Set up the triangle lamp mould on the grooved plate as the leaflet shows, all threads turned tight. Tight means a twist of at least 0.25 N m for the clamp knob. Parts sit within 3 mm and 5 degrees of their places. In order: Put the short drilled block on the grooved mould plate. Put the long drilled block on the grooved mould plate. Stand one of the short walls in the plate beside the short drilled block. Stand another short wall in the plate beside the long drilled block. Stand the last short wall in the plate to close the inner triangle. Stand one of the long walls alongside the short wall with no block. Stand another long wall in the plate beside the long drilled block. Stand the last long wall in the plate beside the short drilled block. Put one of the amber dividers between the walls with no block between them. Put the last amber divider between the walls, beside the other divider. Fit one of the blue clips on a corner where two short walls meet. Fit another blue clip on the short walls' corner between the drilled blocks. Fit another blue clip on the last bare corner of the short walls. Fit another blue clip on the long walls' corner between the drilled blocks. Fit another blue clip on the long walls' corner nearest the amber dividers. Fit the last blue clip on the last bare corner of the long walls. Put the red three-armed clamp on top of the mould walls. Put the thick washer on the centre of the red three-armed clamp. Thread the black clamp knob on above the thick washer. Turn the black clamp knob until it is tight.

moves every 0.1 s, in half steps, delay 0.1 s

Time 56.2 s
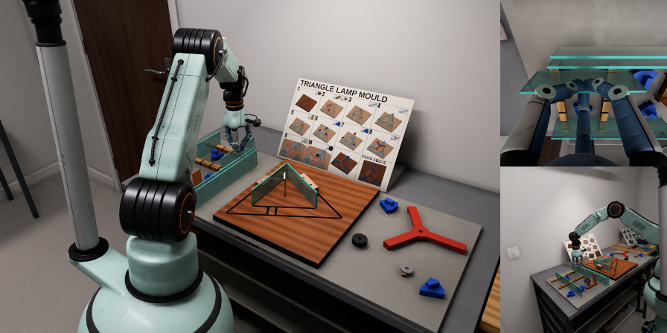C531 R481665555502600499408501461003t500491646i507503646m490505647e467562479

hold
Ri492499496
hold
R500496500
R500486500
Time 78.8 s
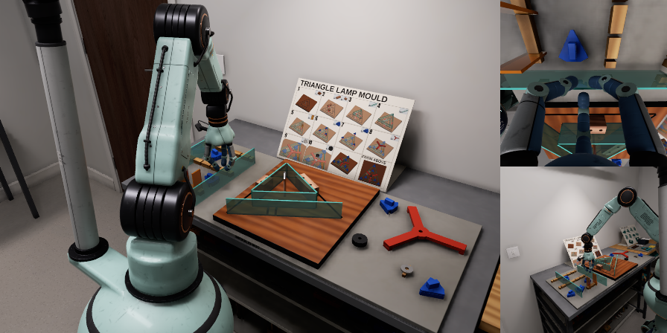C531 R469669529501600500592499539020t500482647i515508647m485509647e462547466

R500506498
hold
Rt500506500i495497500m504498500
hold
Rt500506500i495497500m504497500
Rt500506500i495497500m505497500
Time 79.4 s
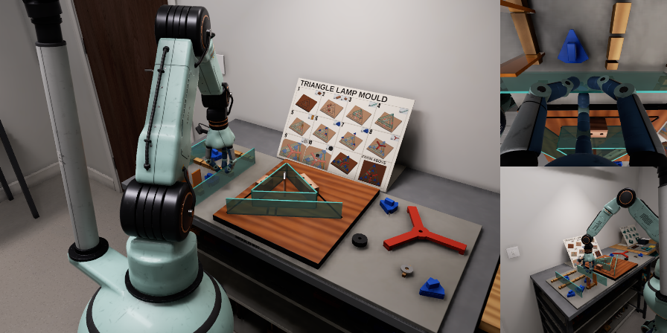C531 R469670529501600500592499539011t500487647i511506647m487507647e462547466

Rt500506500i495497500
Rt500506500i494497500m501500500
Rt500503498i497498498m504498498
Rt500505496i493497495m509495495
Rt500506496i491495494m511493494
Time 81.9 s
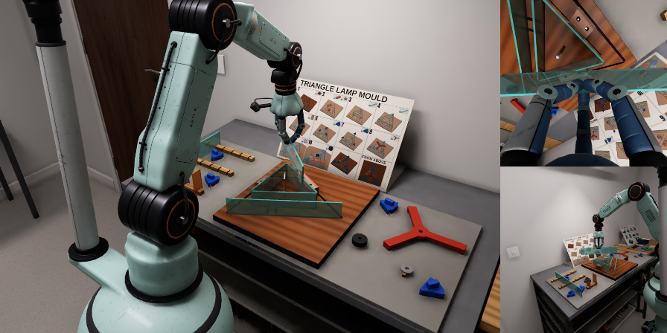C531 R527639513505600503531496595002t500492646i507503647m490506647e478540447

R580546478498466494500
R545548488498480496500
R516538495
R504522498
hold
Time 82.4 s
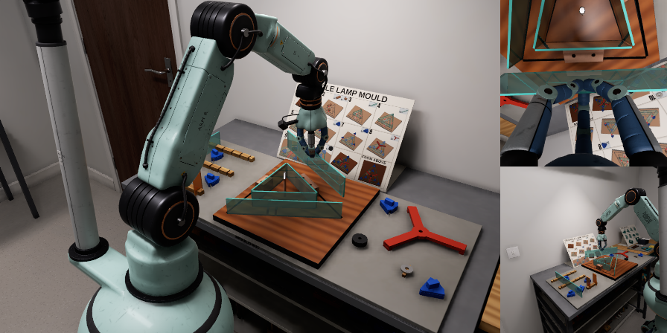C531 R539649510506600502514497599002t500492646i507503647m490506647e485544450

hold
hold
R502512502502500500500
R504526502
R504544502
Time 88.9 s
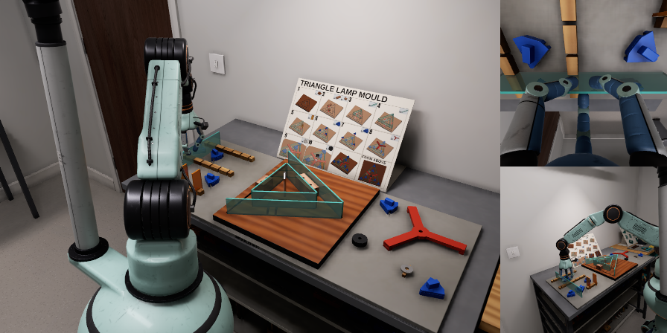C531 R437670563500600501408500461020t500482646i515509646m484509647e447568486

Rt500504500i496498500m505497500
Rt500504500i496498500m505497499
Rt500504500i496498500m505497499
Rt500504500i496498500m501499500
Rt500499500i495497500
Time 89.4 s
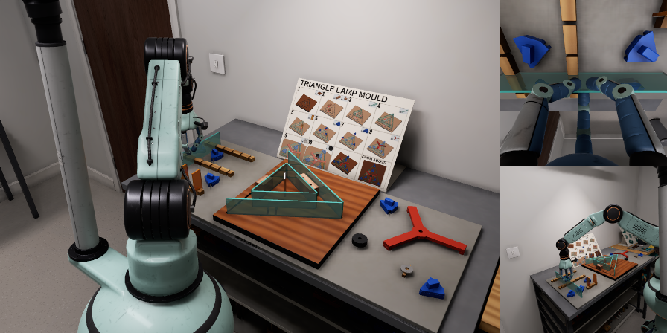C531 R437670563500600501408500461008t500488647i510506647m490506647e447568486

Ri495497499
Ri494497499
Rt500505499i495498497m506497497
Rt500508497i492496495m510494495
Rt500508497i492496494m511494494
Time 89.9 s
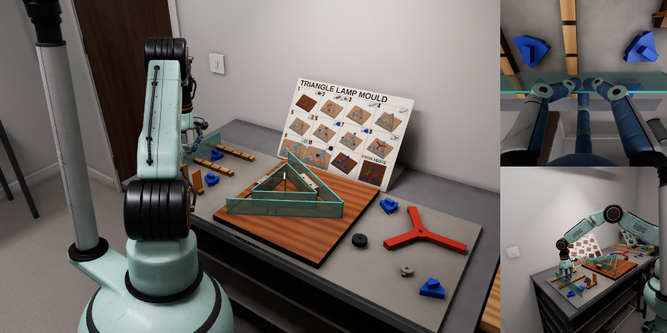C531 R437670563500600501408500461005t500489646i507503647m489506647e447568486

Ri491496494
Ri492497495
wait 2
R500486500
R502466500
R504436496
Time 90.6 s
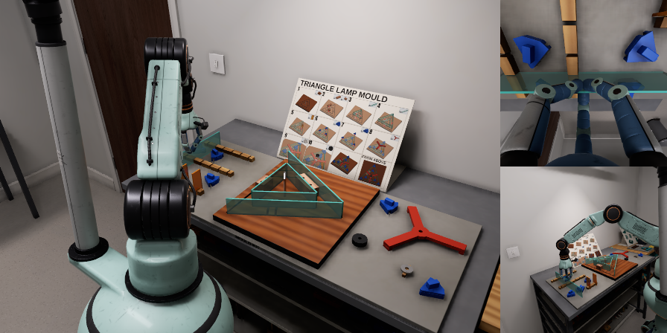C531 R437668563500600501408500461003t500491646i507502646m490505647e447566485

R513414489
R534404471
R560412453500500502500
R583438437502500502500i492498496
R596468426502500502500
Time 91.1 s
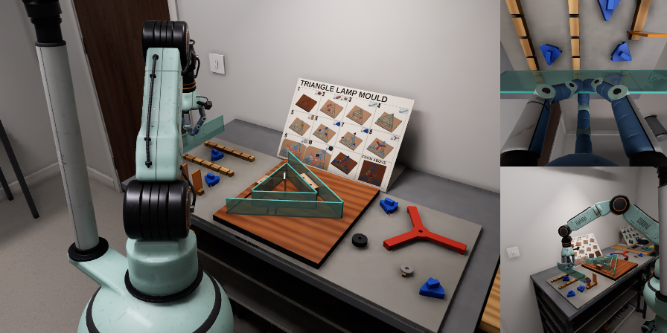C531 R447646556499600502408500461003t500491646i507502646m490506647e453551472

R603488420500502502500
R603496418500502502500
R603500420500500502500
R603500420500500502500
R605500420500502502500
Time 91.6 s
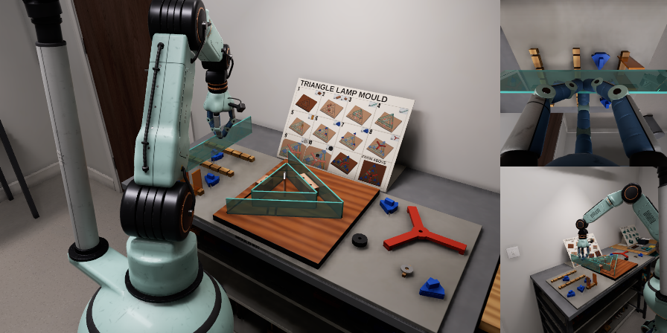C531 R474644535496600503408498462003t500491646i507503646m490506647e464540455

R601500420502502502500i492499496m511495494
R590504427
R575512440500500500500
R547522466
R519526487
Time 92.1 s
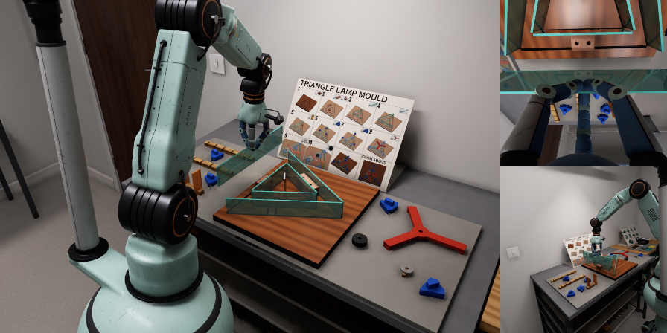C531 R498646516494600505407497463002t500491646i507503646m491506647e471537447

R504518496
hold
hold
hold
R498512502502500500500
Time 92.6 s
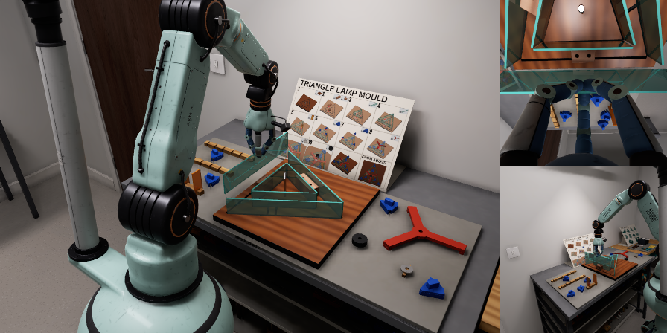C531 R499649515495600504407497463002t500491646i507503646m490506647e471538447

R496526504i492500497m511494494
R498542502
R500554500
R502552500
R502544498
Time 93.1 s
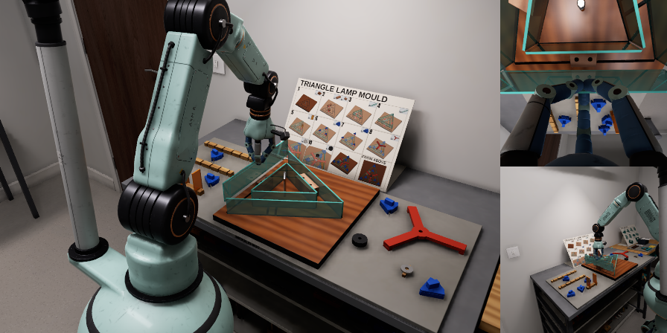C531 R499659516494600505407497463003t500491646i507503646m490506647e474541453

R500534498
R500526498
R500520500
R500516500
R500510500
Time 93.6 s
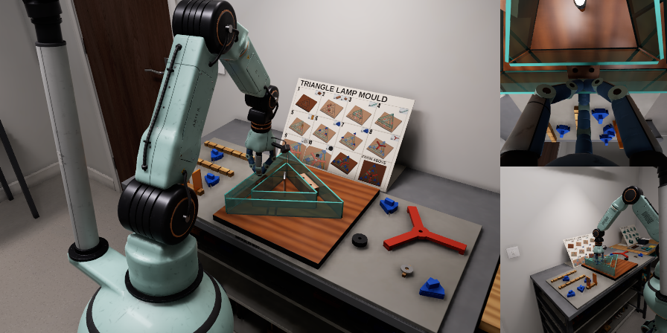C531 R499667515494600505407497463003t500492646i507503646m490506647e476544456

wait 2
R500500500t500504498i494500497m509495495
Rt500501499i498500499m503498498
Rt500499500i501501500m499501500
Rt500497500i503502500m497502500
Rt500495500i504503500m496502500
hold
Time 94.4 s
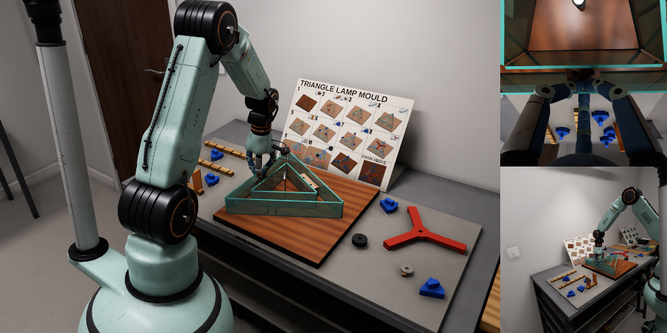C531 R499668515495600505407497463007t500490646i508504646m488508647e476544456

Rt500498500i504502500m498501500
Rt500499500i503502500m500500499
Rt500499500
Rt500499501m501499500
Rt500499501m500499500
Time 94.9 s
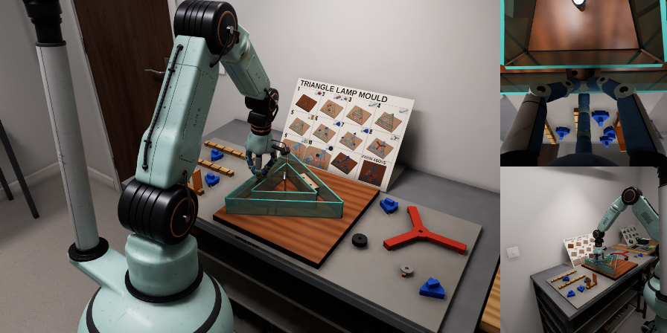C531 R499668515495600505407497463014t500486646i513507646m487508646e476544456

hold
hold
hold
hold
R500488500
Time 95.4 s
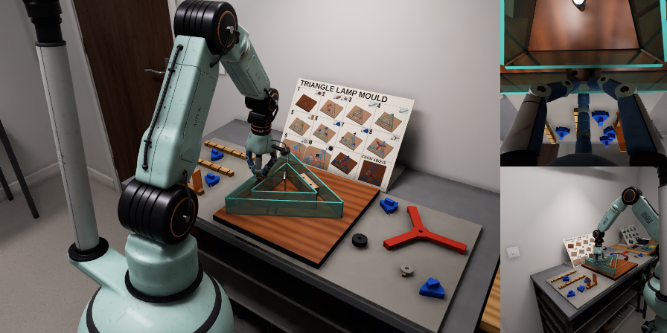C531 R499668515495600505407497463015t500485647i513507646m487508647e476544456

R500474500
R498458500
R488450501500506500500t500497500i502501500m498501500
R454454502498526500500
R415468503496548500500
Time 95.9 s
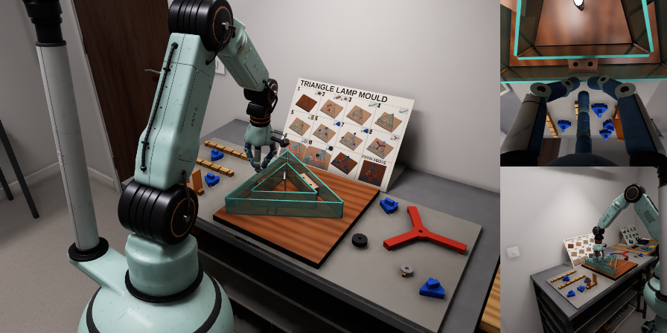C531 R497658516495600506406497467017t500484647i514508646m486508647e471539451

R389484505494564500500
R377496506494570500500
R373500506494572500500
R373500506494574500500
R385500505496566500500
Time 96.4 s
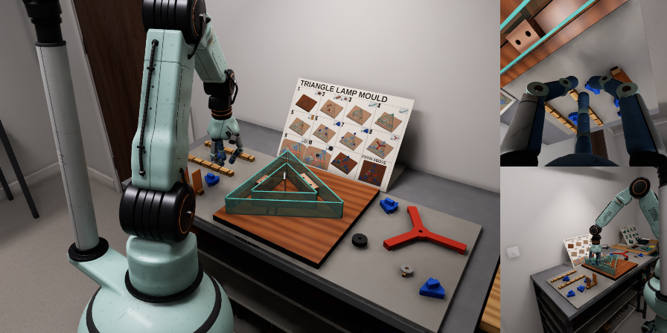C531 R466655517499600503404499527019t500482647i515508646m485509647e459536449

R403502504496556500500
R438512503498538502500
R470518502500520502500
R490514499
hold
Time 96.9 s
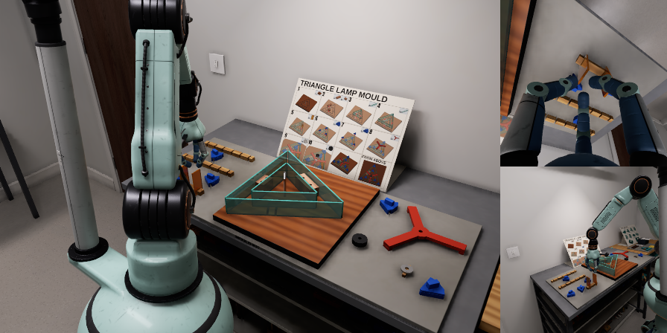C531 R448657517501600501420500560020t500482647i515508646m485509647e454537452

hold
hold
R500512502
R500526502
R502534500
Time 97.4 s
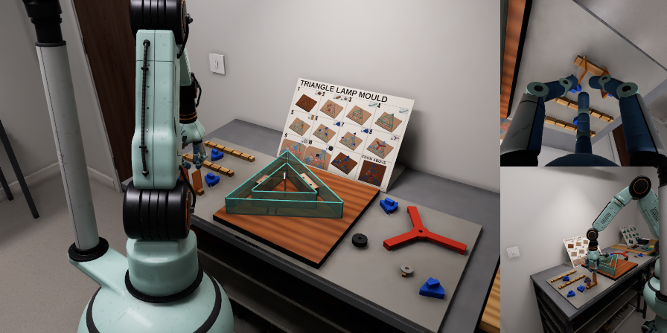C531 R448660517500600501420500560020t500482647i515508646m485509647e454538454

R502530500
R500518498
hold
R500500500
Rt500505500i496498500m505498500
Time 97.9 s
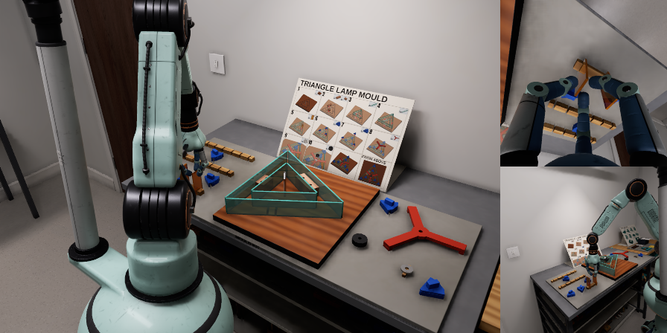C531 R448665517500600501420500560020t500482647i515508646m485509647e454540456

hold
Rt500505500i496498500m505497500
Rt500505500i496498500m505497500
Rt500505500i496498500m505497500
Rt500501500i496497500m505497500
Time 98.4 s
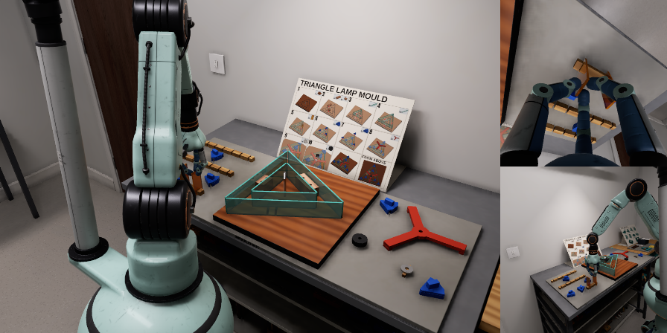C531 R448665517500600501420500560008t500488647i511506647m490506647e454540456

Ri495497499m500499499
Ri495496499
Rt500502499i496497499m501498499
Rt500506497i496497497m507495497
Rt500510496i493495495m512493495
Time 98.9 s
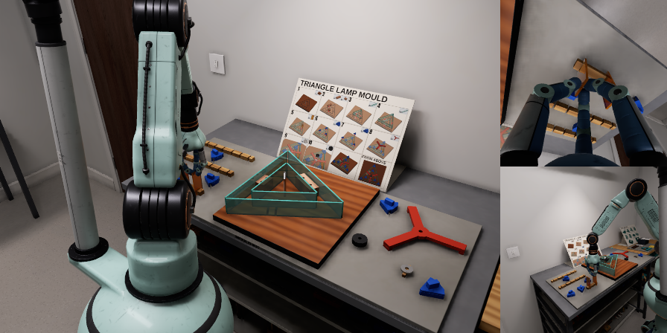C531 R448665517500600501420500560005t500487647i507505647m491505647e454540456

Rm510494495
hold
Rt500508496
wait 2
R500486500
R502466498
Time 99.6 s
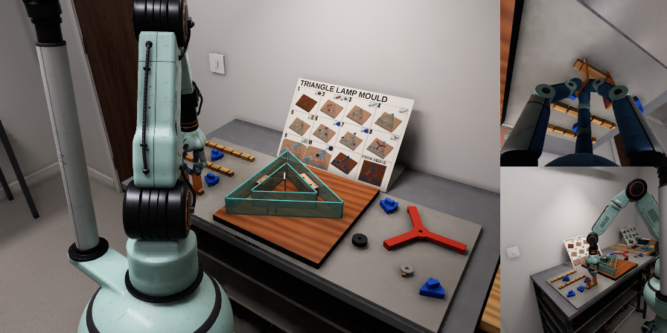C531 R448664517500600501420500560002t500489647i507505647m494505647e454539455

R506438495
R519416489498500502500m507493495
R548412474
R578424458500502500500
R599452446500504500500
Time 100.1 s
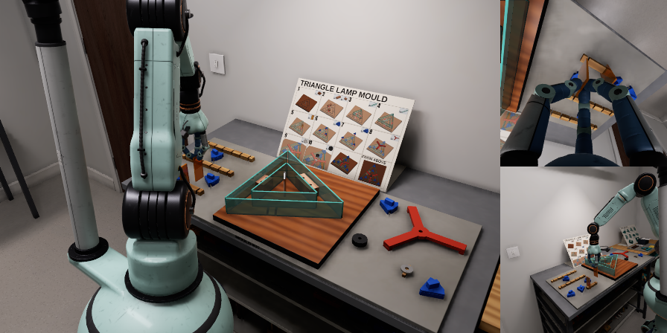C531 R458644512499600501420499560002t500489647i507505647m494505647e457532439

R611478439498506498500
R615496437498506498500
R616502435498506498500
R618502435
R618502435498504498500
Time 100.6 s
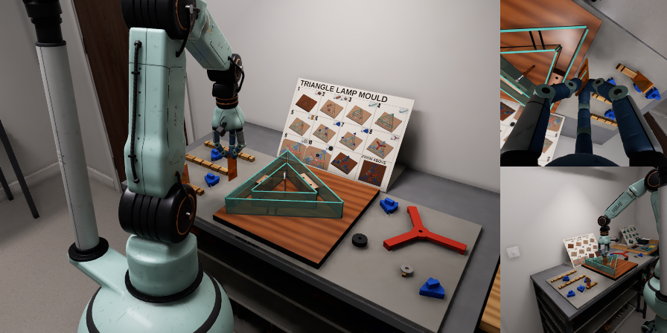C531 R485641497499600501423499564002t500489647i507505647m494505647e461529428

R607500440498506498500
R592502449
R561512467500502498500
R534518483
R513514493
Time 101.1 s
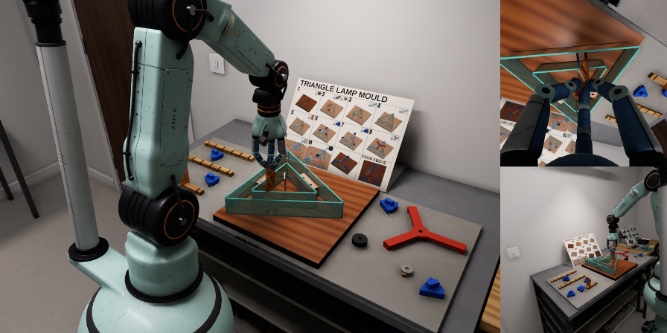C531 R508642484499600501425498566002t500489647i507505647m494504647e465530428

Ri493494495m506493495
R500502500
hold
R500502500498502498500
R500510500498502496500
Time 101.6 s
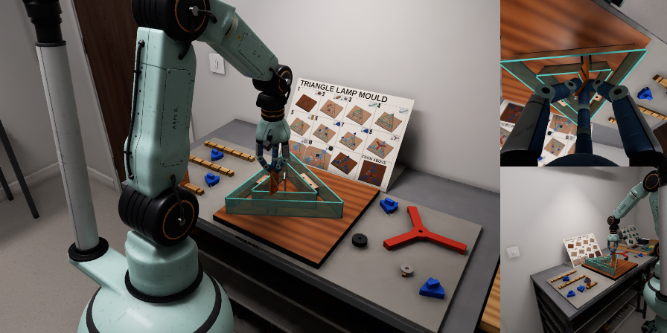C531 R509644484500600501425500566002t500489647i507504646m494504647e465530428

R500522500500502496500
R502536498500498496500
R502544498500492496500
R500548500500486498500
R500544500500480500500i493495495m509494495
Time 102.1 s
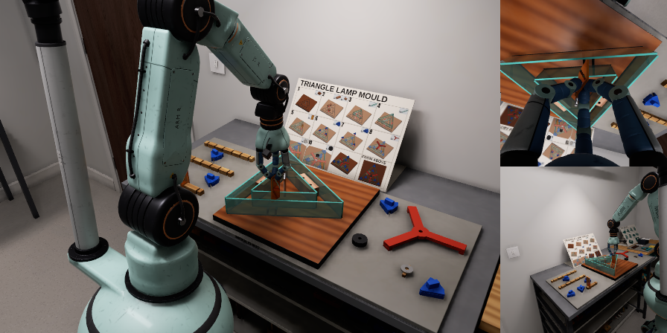C531 R509652483503600501423502564002t500489647i507504646m494504647e468531433

R500530498500474500500
R500514498500470500500
R498506498502468500500
R498504500502466500500
R500504498500468498500
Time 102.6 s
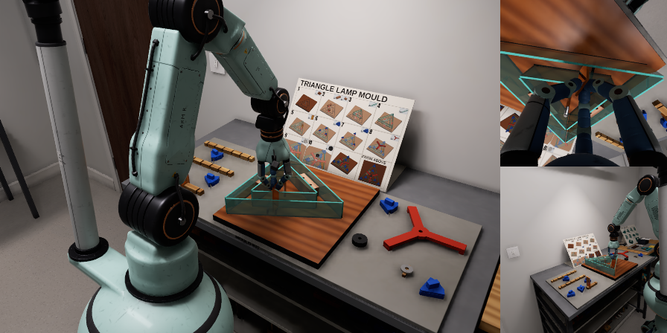C531 R509658483503600502409502542002t500489647i507504646m494505647e470532435

R500504498500472500500
R500502500500476500500
R500502500500478500500
R500506500500482500500
R500508500500486500500
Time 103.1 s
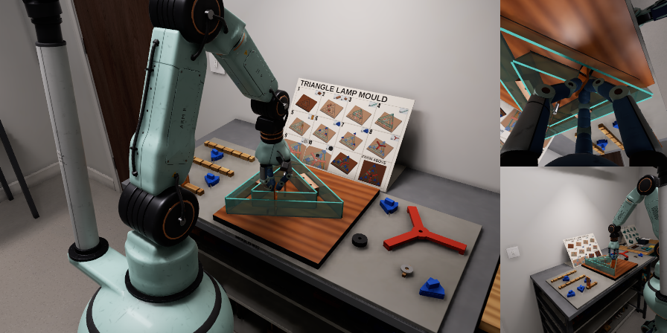C531 R509659483503600502402502518002t500489647i507504646m494505647e471533435

R500510500
R500510500
hold
R500502498
hold
